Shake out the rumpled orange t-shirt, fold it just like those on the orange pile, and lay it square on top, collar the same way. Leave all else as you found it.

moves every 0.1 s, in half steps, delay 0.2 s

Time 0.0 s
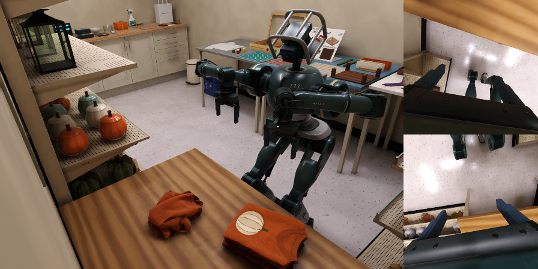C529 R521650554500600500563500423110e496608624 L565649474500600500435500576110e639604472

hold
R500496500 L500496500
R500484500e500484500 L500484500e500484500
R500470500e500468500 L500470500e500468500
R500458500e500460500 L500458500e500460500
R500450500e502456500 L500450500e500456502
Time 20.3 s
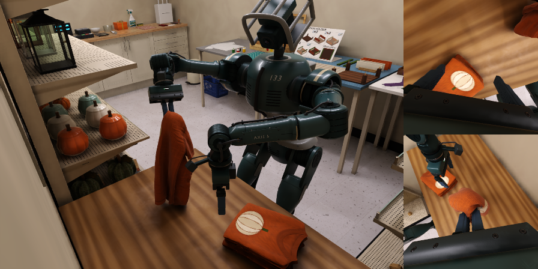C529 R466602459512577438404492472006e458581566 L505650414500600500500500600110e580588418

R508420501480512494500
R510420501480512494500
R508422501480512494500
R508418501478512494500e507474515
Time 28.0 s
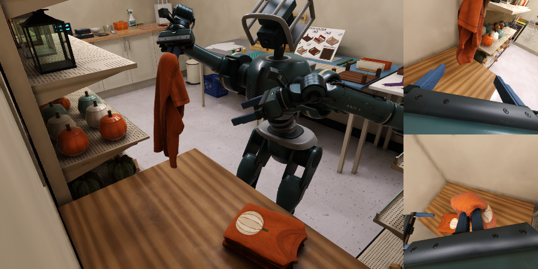C529 R470560461476560424407509536006e467559570 L521591441415543531534500594110e638594420

R496518504511520493500
R498516504511522493500
R498516504513522493500
R498518502513520493500
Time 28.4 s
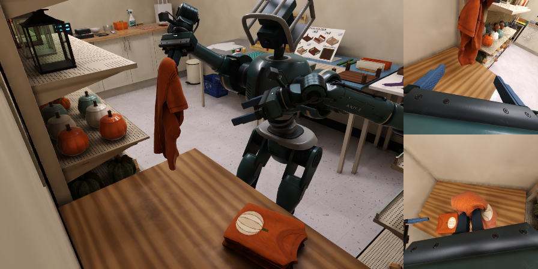C529 R469563462470567432413510549006e470556566 L521591441415543531534500594110e638594420

R498518504513520493500
R498516504513520493500
R498516504511522493500
R500518504511522493500
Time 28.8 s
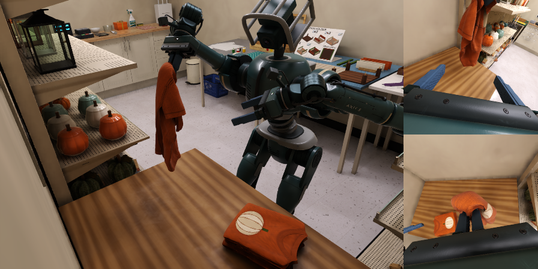C529 R469567462464575445423509563006e473553561 L521591441415543531534500594110e638594420

R500518504513520491500
R498516504513520491500
R500516504511520493500
R502516504511522493500
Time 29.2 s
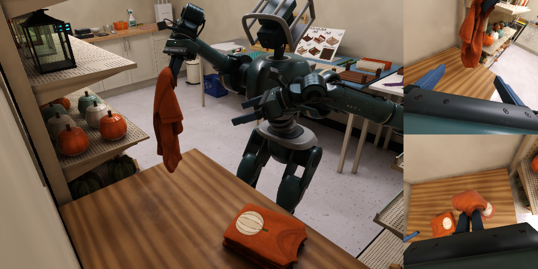C529 R468571463461582458435508575006e476551556 L521591441415543531534500594110e638594420

R500516506513522493500
R500516504513520493500
R500516504511518493500
R500514504510518495500
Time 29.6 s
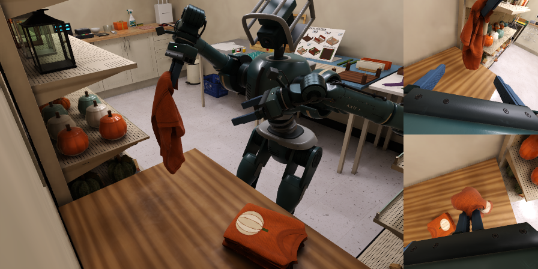C529 R468574464460587472448504585006e480551550 L521591441415543531534500594110e638594420

R500510504508514495500
R502506502506510497500
R500504502
hold
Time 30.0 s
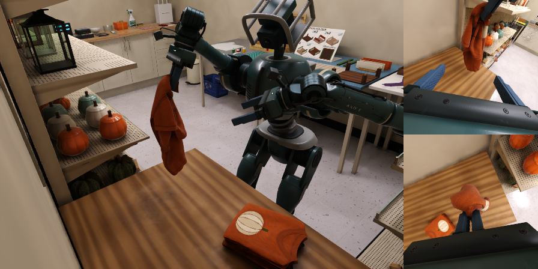C529 R468577465461590482458500591006e482551546 L521591441415543531534500594110e638594420

hold
hold
hold
hold
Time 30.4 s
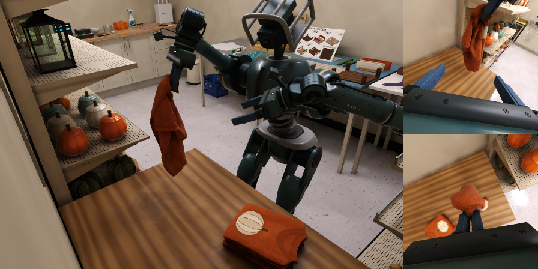C529 R468577465461590482458500591006e482551546 L521591441415543531534500594110e638594420

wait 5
L490504503502502502496
L475510506502506502486
L461518511502510502500e465494487
L451522514502512504485
L443524515502514504500
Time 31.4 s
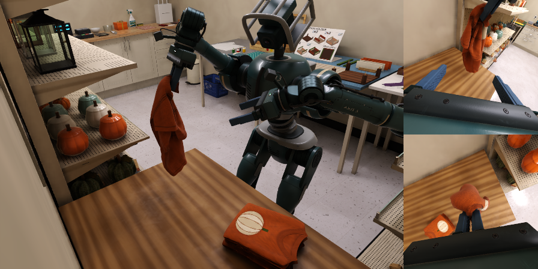C529 R468577465461590482458500591006e482551546 L516593442416541535538500592096e633594418

L439528515504514504487
L437528515504514504500
L438528517502514504488
L443524515502514504500
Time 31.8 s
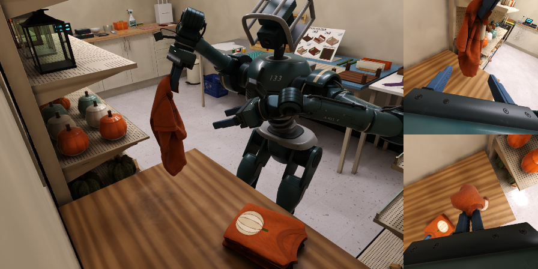C529 R468577465461590482458500591006e482551546 L502599445419538545548499587074e620595414

L447522514502512504494
L459518511502510504500e456510498
L473512508502506504500
L488506503
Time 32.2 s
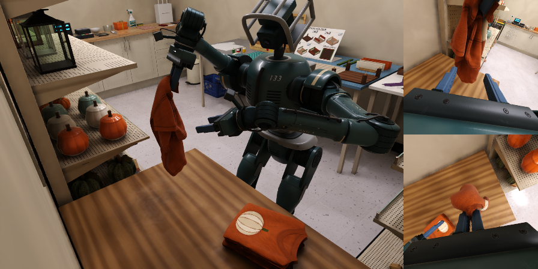C529 R468577465461590482458500591006e482551546 L492604448423535553556500583059e607599413

hold
L500500500500500500500
hold
hold
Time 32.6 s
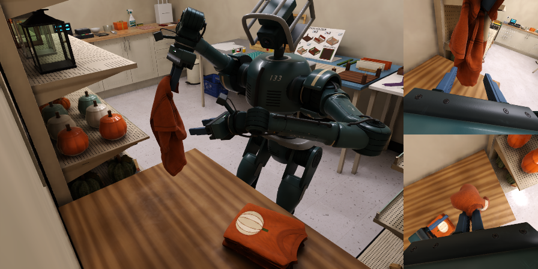C529 R468577465461590482458500591006e482551546 L489605449423534554558500582059e605600413

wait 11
L496504502502502500497
L490508503504504502500
L482514504503508506493
L477518506505510508486
L475520508507512509500
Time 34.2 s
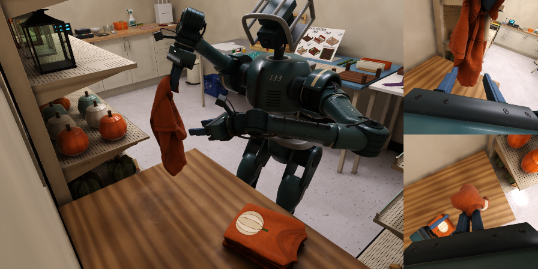C529 R468577465461590482458500591006e482551546 L487607450424531558560500580050e602602413

L473520510507512509492
L471518512507512509500
L473518514507512509500
L473514516507508507500
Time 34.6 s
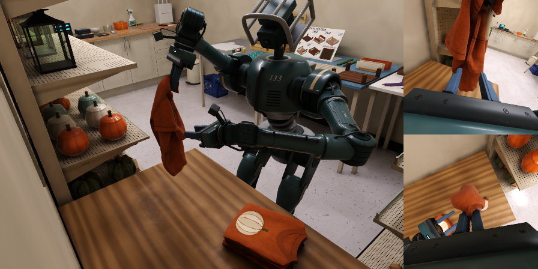C529 R468577465461590482458500591006e482551546 L481611452428523566568500574034e594611414

L474510518504504504500
L474508522502502502500
L474502524500500502497
L474500526500500500500
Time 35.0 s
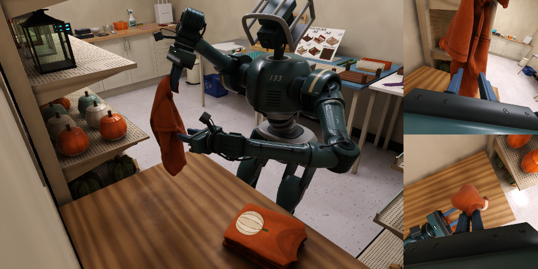C529 R468577465461590482458500591006e482551546 L476614455431518570571500571034e587615417

L478500524
L483502517
L489500513
L496500506
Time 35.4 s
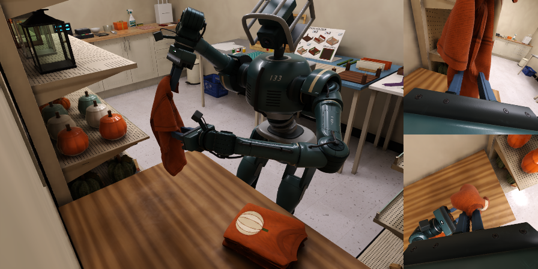C529 R468577465461590482458500591006e482551546 L470614461431518570571500570031e582616418

hold
L500500500
hold
hold
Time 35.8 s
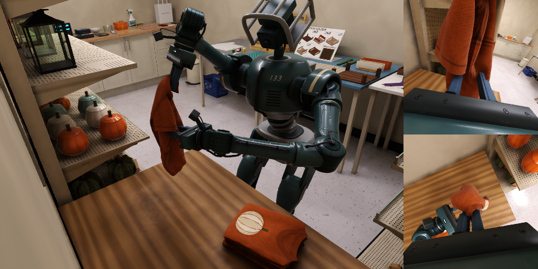C529 R468577465461590482458500591006e482551546 L469614461431518570571500570031e582616418

L500496502500500500490
L498492502500500500490
L498488502500500502490
L500484502500500502494
L500480502
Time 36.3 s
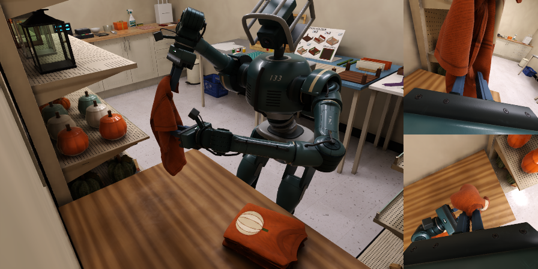C529 R468577465461590482458500591006e482551546 L469613462431517570571500570021e581615418

L500480500
L500480500
L500480500
L500480502
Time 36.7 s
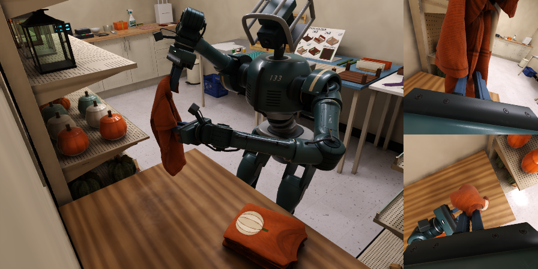C529 R468577465461590482458500591006e482551546 L469608462431517570571500570017e581613418

L500480502e496480498
L500478502
L500480500
L500480500
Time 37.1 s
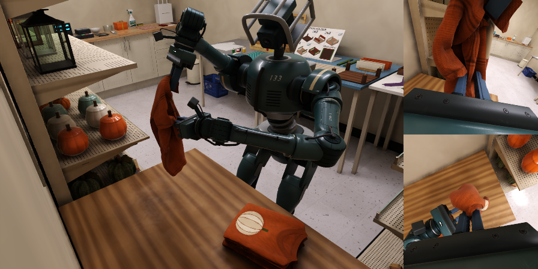C529 R468577465461590482458500591006e482551546 L469603462430517570571500571017e580609418

L500480500
L500480502
L500482502
L500486500
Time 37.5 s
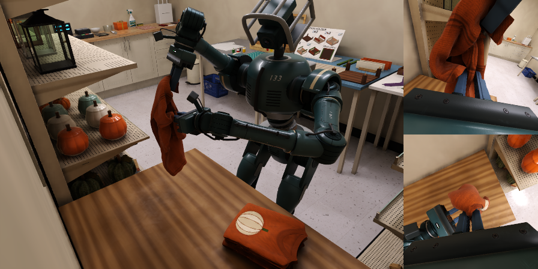C529 R468577465461590482458500591006e482551546 L469599462431517570571500570017e580607418

L500490500
hold
hold
hold
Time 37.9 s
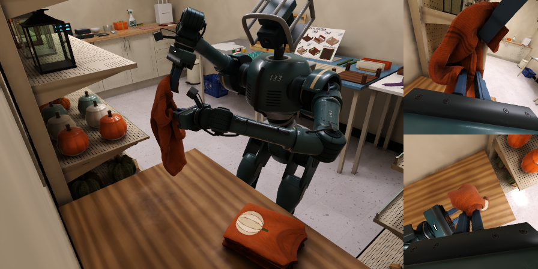C529 R468577465461590482458500591006e482551546 L469597463431517570571500570017e579606418

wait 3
L498500502
L494502503500500500492
L496502504500500500492
L498500502500500500492
L500500500500500500495
hold
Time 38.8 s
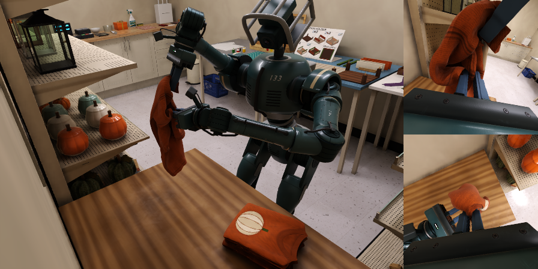C529 R468577465461590482458500591006e482551546 L468597463431517570571500570008e579606418

hold
hold
hold
L500500500500500500490
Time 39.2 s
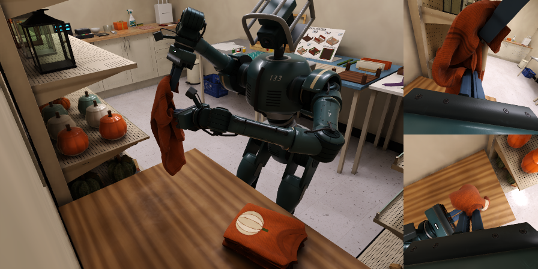C529 R468577465461590482458500591006e482551546 L468597463431517570571500570002e579606418

hold
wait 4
R500500500500500500540
R500500500500500500540
R500500500500500500539
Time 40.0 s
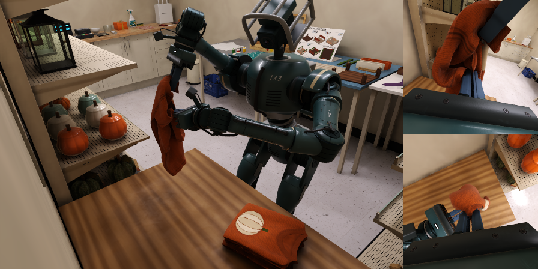C529 R468577465461590482458500591011e482551546 L468597463431517570571500570002e579606418

hold
hold
hold
hold
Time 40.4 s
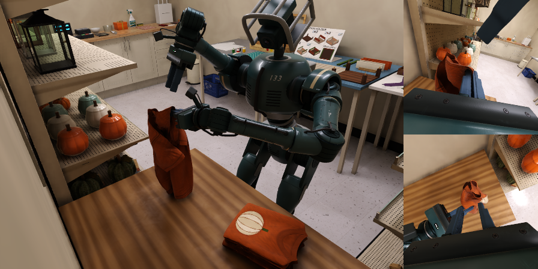C529 R468577465461590482458500591047e482551546 L468597463431517570571500570002e579606418

hold
hold
hold
R500496500500498500500 L502500498498500498500
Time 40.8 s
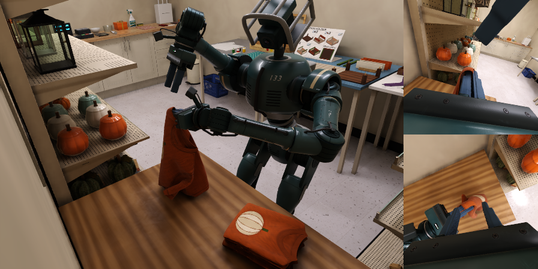C529 R468577465461590482458500591050e482551546 L468597463431517570571500570002e579606418

R500484504498494502500 L508500495496500496500
R501470512496488504500 L515500489491500491500
R503456518495482508500 L521502484487502487500
R502454522493478509500e499480540 L524502482485502485500
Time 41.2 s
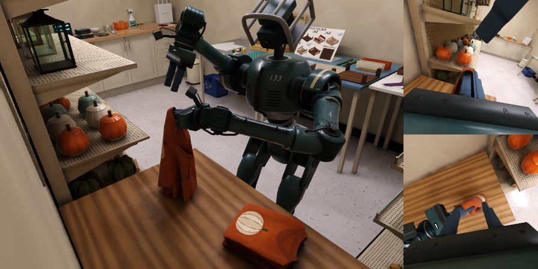C529 R468575466461590480455500589050e481550548 L469598462431520569571500570002e580604417

R500464526491476509500e488486551 L524498482485502485500
R498478530489474509500 L519492484485502487500
R493494532487474509500 L515490487489502489500
R493506534487474511500 L513488491491502491500
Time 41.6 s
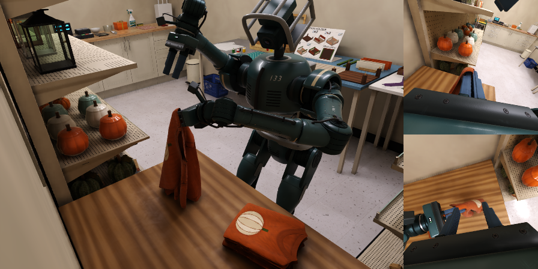C529 R469566471459586468440502580050e478548559 L475597458435535567572500569002e582596416

R495510534487474509500 L513488493491502491500e502468502
R497510534487476509500 L511486493491502491500
R497510534487476509500 L511486491489502491500
R497510534487474509500 L513488491489502491500
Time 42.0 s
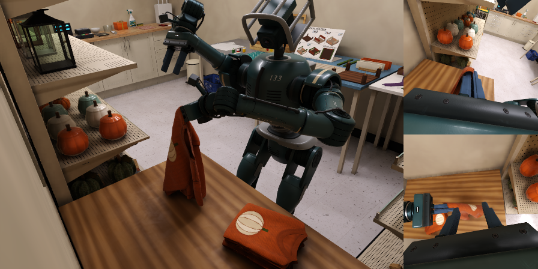C529 R467567479461577450424504565050e471553574 L478594456439546565573500568002e583590417

R497510534487474509500 L513486491491500491500
R497510536485474509500 L513486491491500491500
R497510536485476509500 L511486491491502491500
R497510534487476509500 L511486491491502491500
